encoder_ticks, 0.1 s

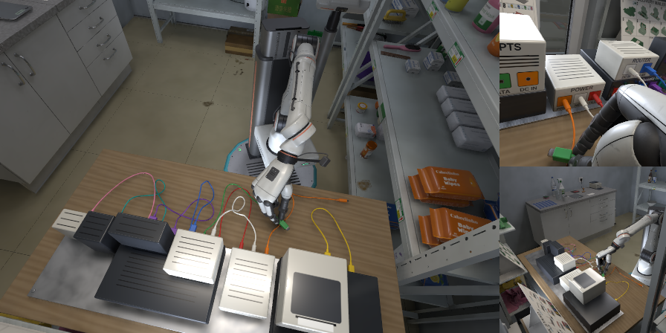R joints 23 -12 111 -30 47 48, 572 -224 50, 37 14 -92, 40 -92 2, 0, tips 22 57 177, 24 78 178, 9 62 91, -14 59 81, -31 59 73. Torso joints 175. Base. Camera 854 -434 810, -54 18 -82, 24 97 5
2309,1907,3307,1709,2581,2595,0,22,57,177,24,78,178,9,62,91,-14,59,81,-31,59,73,175,0,0,2048

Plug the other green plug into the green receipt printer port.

2306,1906,3289,1707,2602,2584,0,23,75,170,26,61,172,9,63,89,-15,60,80,-30,59,73,175,0,0,2048
